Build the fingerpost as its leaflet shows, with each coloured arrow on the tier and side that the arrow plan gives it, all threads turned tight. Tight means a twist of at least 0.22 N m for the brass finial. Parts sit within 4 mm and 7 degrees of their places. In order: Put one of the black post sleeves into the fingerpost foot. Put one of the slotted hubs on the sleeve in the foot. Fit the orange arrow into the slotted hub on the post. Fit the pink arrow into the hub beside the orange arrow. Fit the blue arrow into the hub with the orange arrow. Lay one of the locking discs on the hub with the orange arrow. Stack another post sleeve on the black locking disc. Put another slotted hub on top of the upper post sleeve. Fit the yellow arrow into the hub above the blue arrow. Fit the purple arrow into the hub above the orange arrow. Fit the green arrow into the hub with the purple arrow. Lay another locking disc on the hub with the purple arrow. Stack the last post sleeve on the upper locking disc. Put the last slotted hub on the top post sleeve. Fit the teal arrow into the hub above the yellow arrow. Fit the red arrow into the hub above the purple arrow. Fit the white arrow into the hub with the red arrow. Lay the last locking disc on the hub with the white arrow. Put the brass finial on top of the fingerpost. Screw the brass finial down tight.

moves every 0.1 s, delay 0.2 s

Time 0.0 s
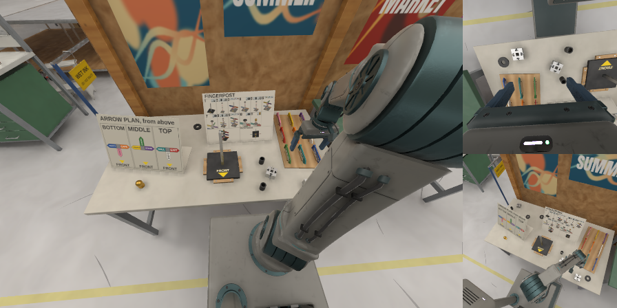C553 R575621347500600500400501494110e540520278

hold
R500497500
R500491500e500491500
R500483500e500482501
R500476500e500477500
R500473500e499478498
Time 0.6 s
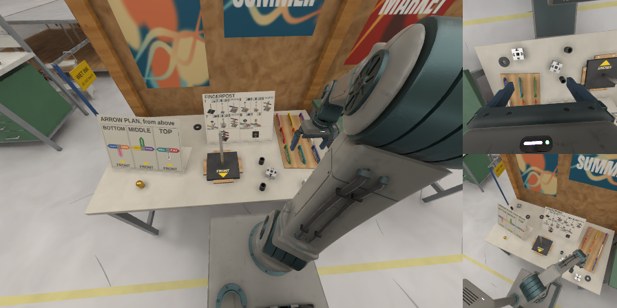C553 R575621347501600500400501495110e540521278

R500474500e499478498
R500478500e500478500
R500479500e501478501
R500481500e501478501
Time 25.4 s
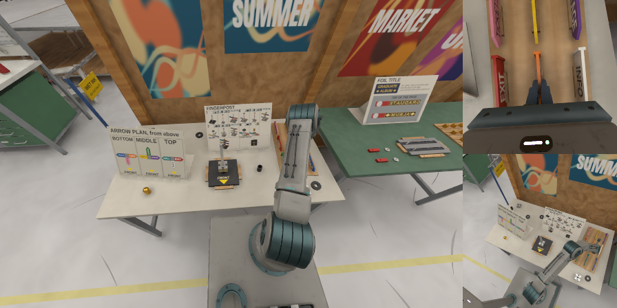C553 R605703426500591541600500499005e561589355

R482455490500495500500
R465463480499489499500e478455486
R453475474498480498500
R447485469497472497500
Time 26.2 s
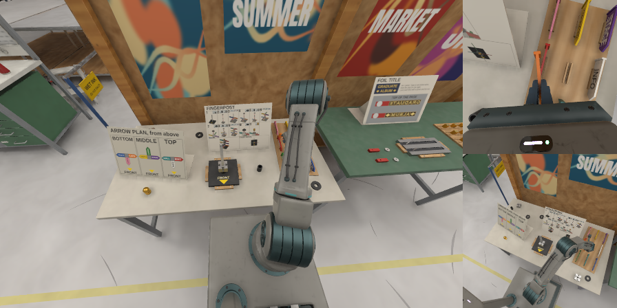C553 R582683412490592537593496536005e552563345

R444492466499467497500
R445492466500467497500
R445492466500467496500
R445493466501467496500
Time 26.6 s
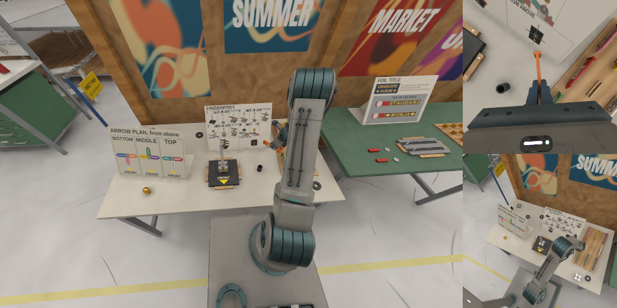C553 R559680398479594528567493574005e547553338

R445492467501467497500
R446492467501468497500
R446494468501472498500
R447497471501477499500
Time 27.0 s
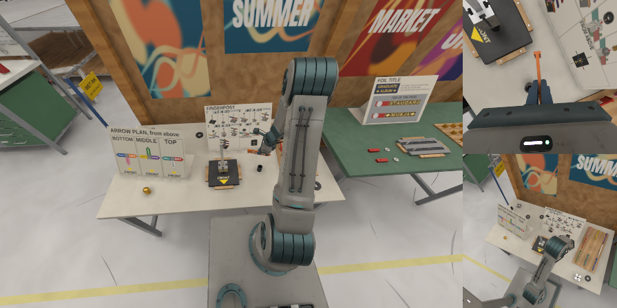C553 R539677386474595520530489595005e541545332

R453503479501486499500
R462507488
R478506494
hold
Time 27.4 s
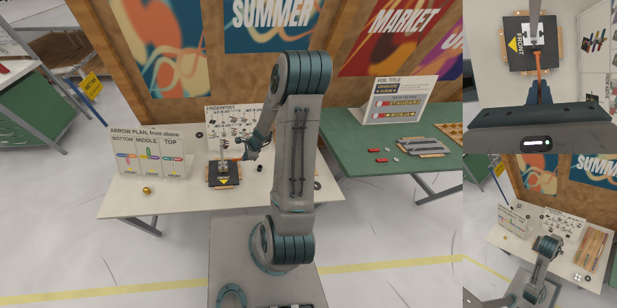C553 R514675373472595511492486599005e533541328

R500500500500500501500
hold
hold
hold
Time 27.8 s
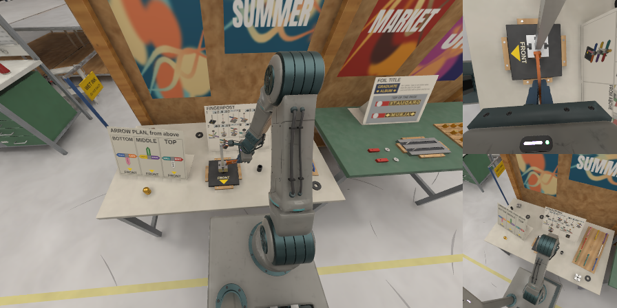C553 R509677371471595511491486599005e531542328

hold
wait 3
R498502502
R497505503
R496506502
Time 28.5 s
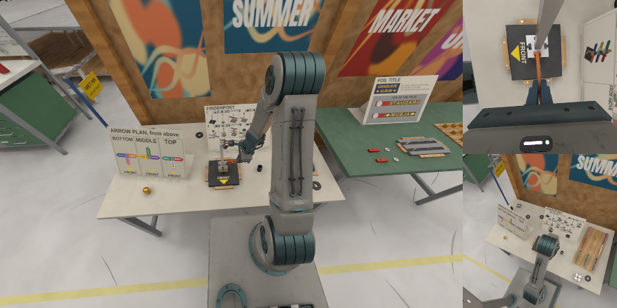C553 R509677371471595511491486599005e531542328

R497505500
R499503500
R500503500
R499502498
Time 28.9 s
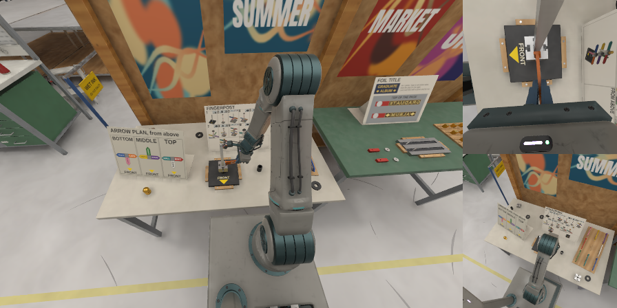C553 R507679372471595511491486599005e531544330

R498502497
R498502497
R499501498
R501502499499499500500
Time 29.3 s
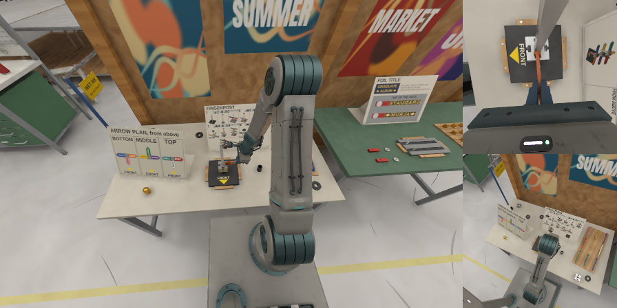C553 R507680372471595511491486599005e532544331

R502503500497499501500
R502504501496499503500
R501504501496500503500
R501503501497500502500
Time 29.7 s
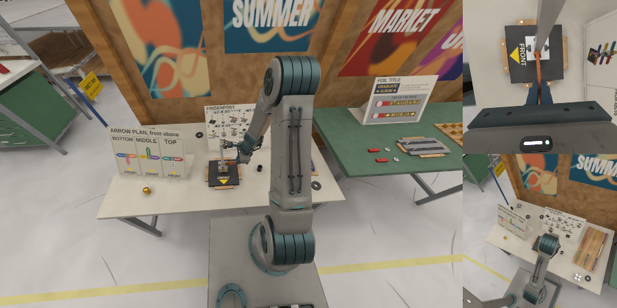C553 R507681372470595510491487599005e531545332

hold
R501500500
hold
hold
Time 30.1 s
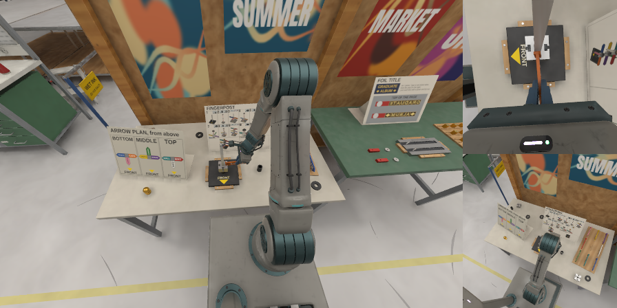C553 R507682372467594506491491599005e532547334

R501504501496500503500
R501508501493500506500
R501510501493500506500
R501510501495501505500
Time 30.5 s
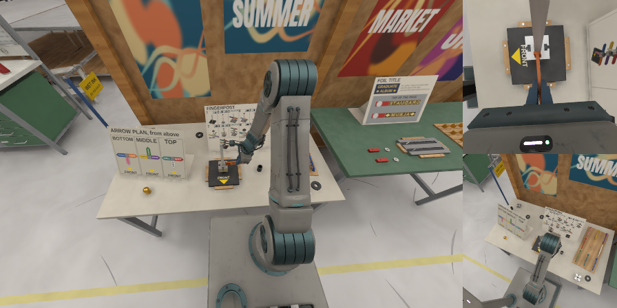C553 R507683372465594502492494600005e532547335

R501510500
R500511500
R500510500
R500507500
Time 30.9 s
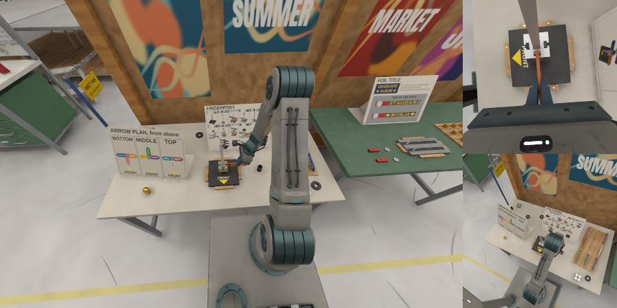C553 R507687372459591497493500600005e535553339

hold
R500501500
hold
hold
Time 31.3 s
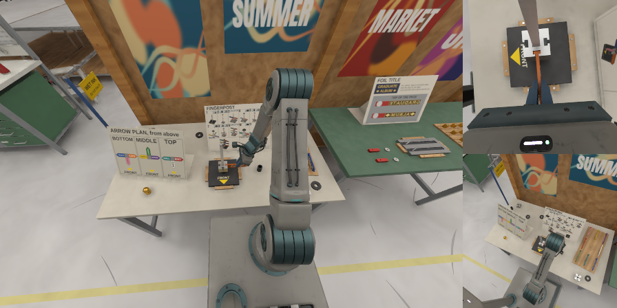C553 R507690373459591497493500600005e536555341

R501501500500500499525
hold
hold
hold
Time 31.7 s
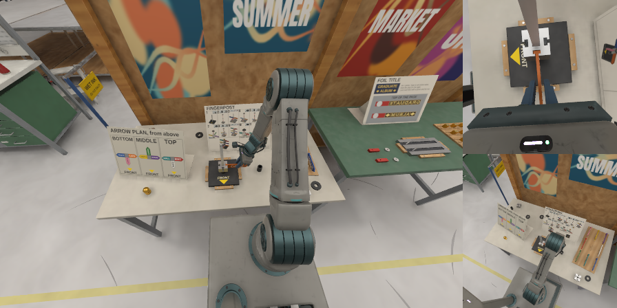C553 R507690373459591497493500600017e536555341

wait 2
R507483501
R516467505500501500500
R530463514500505501500
R541471524499511501503
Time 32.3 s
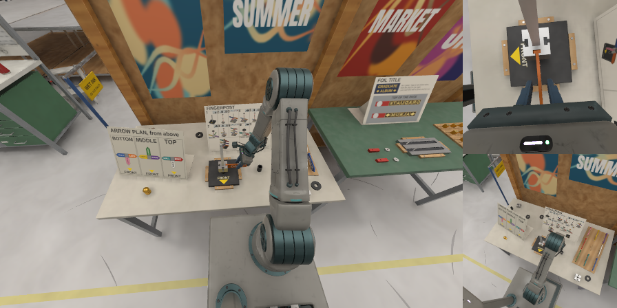C553 R509688372460592497493500600030e535554340

R549481533499520500500
R550489535500526500500
R543494531500525500500
R535496525500520500500
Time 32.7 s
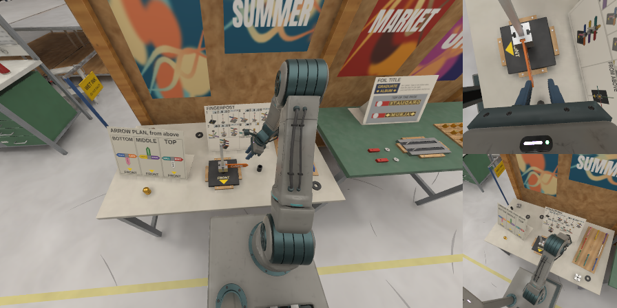C553 R524675381459591503509501600033e539547334

R519498515501512499500
R507500505
hold
hold
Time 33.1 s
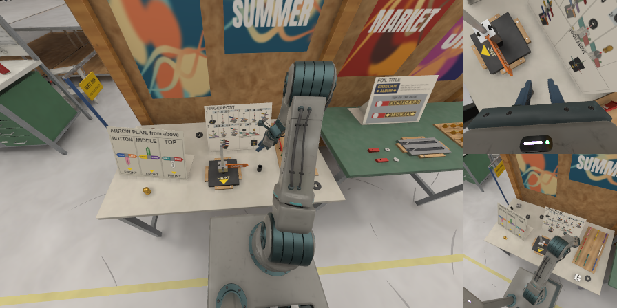C553 R538673391461591514536501593033e544549335

B501500500
B510500500
R500500500 B524500500
B536500500
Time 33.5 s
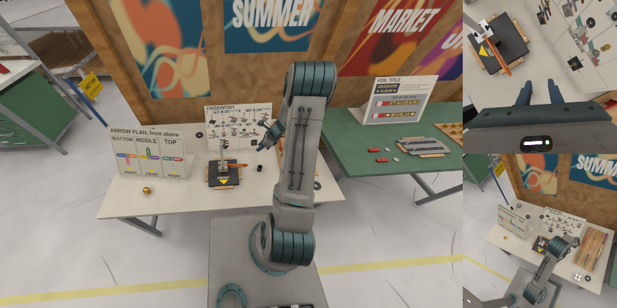C553 R539673392462591515537500593033e544549335

B537500500
B528500500
hold
hold
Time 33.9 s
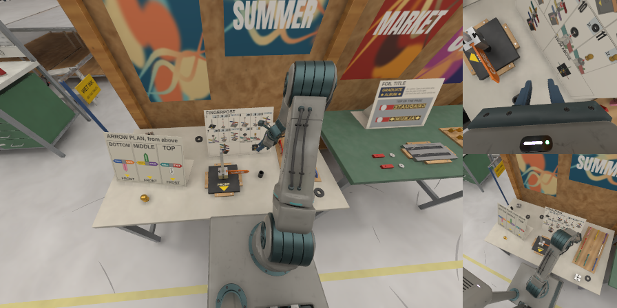C553 R539674392462591515537500593033e544549334

hold
hold
hold
hold
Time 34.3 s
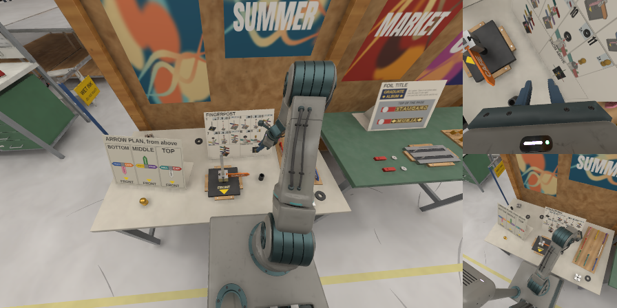C553 R539673392462591516537500593033e544549335

R516498511500509500500
R533496524500519500503
R546496532500526500500
R550496536500529500500
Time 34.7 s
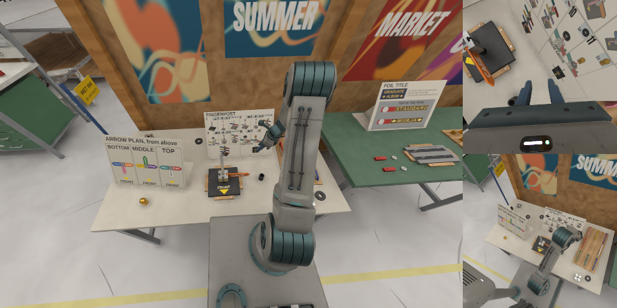C553 R539673392463591516538500592033e544549335

R552496538500531500500
R552498540501531500500
R551500541501531499500
R549503542500531499503
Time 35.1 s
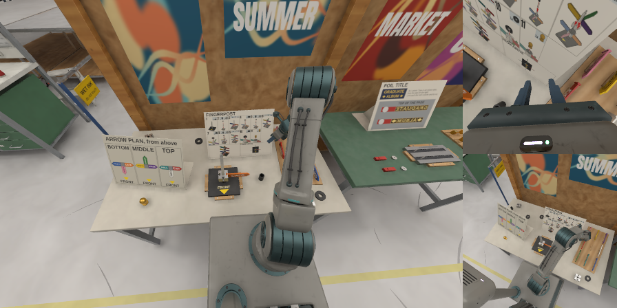C553 R561671408472591530574500567036e547554339

R543510545500531500500
R537519547501530500500
R525531546501526499500
R513539541501520499500
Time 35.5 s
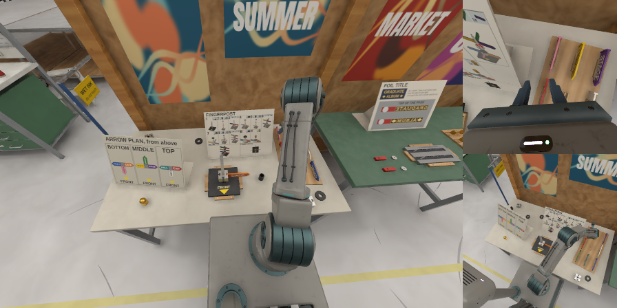C553 R582673425488592538596501529039e548565347

R505542528501512499500
R502538515
R501523505501502500500
R499509501500501500500
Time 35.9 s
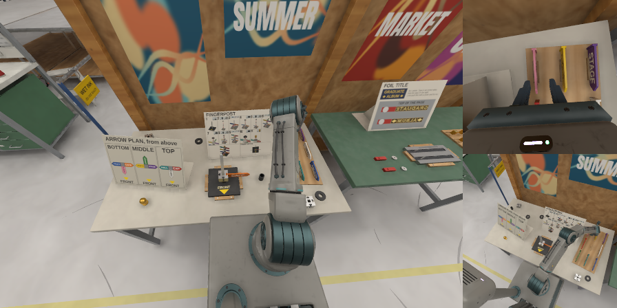C553 R589687441500591540600500500039e547587357

hold
hold
hold
hold
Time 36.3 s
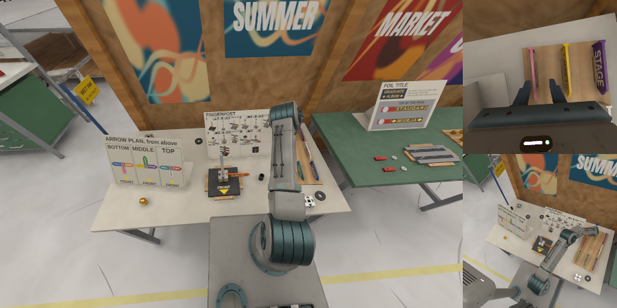C553 R589693443501591541600500498039e547592359

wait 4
R495509509500499500500
R490519516
R490524516
R494520511
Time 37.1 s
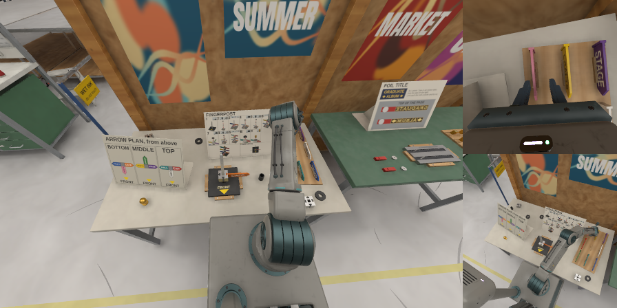C553 R589694445501591541600500498039e547594359

R497512506
R499505502
hold
R500499500501500500461
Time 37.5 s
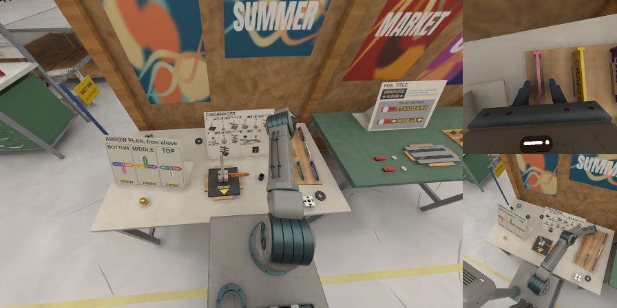C553 R586703449500592540600500499039e547604361

R500500500
hold
hold
hold
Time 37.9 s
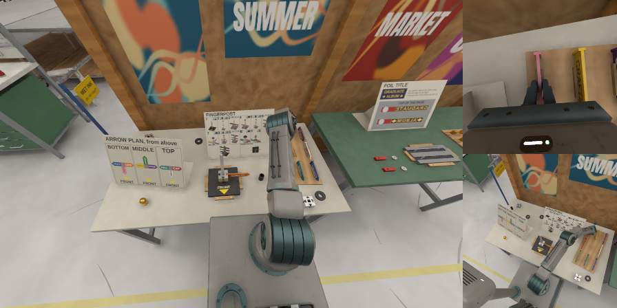C553 R585703450500591541600500499005e547604361

hold
R502487500
R505474500
R512464501
R518464501499499501500
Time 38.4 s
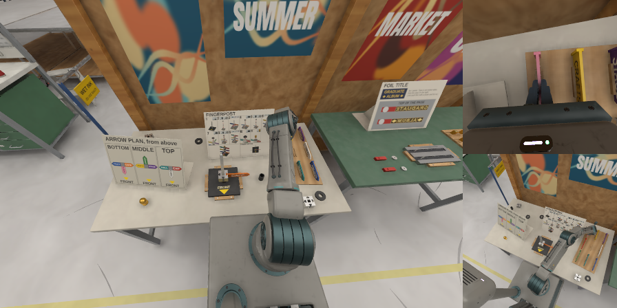C553 R586701449501591541600500499005e547603360

R513468500
R504475497
R497485497
hold
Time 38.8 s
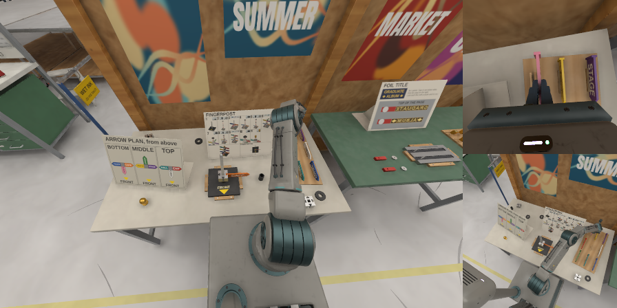C553 R591686449499591541600501500005e549595359

hold
hold
B499500500
B491500500
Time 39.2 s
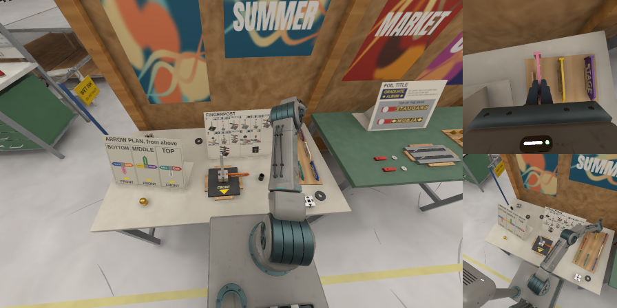C553 R591683449499591540600501500005e548592358

B476500500
B460500500
B450500500
B448500499
